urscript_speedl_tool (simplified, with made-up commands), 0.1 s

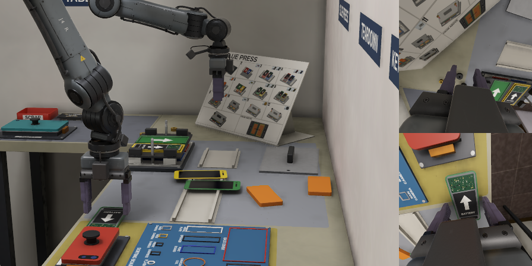R -210 524 1381, 0 100 0, -99 0 13, 78. L 56 413 2070, 0 100 0, -13 0 -99, 42. Base. Camera 556, 0 25 97, 100 1 0

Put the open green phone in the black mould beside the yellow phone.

right: speedl(in_tool([-0.004, 0.005, 0.041, 0.00, 0.00, 0.00]), a=5)
right: rq_move(44)
left: speedl(in_tool([0.000, 0.000, 0.000, 0.00, 0.00, 0.00]), a=5)
left: rq_move(142)
set_base([0.000, 0.000, 0.00])
